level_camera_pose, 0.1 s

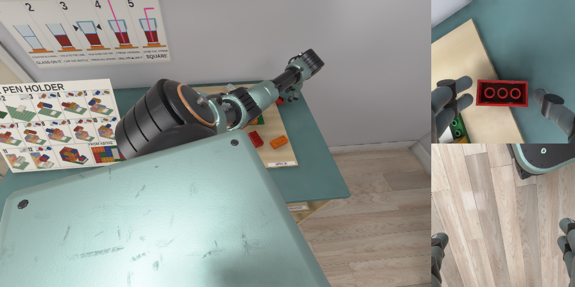R 295 844 -321, 0 100 0, 2 0 100, 126, tips 0 -75 146, 12 74 147, -12 74 147. L 279 609 676, -11 92 38, 90 26 -36, 72, tips 0 45 145, 12 -44 147, -12 -44 147. Base. Head 71 55. Camera 1452, 0 82 57, 100 0 0
R574711170500600500502500600126t500500500i500500500m500500500 L570652419489592538590526464072t500500500i500500500m500500500 B500500500 E500500

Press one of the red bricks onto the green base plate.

L569655419489592538590526464062t500496500i500505500m500505500
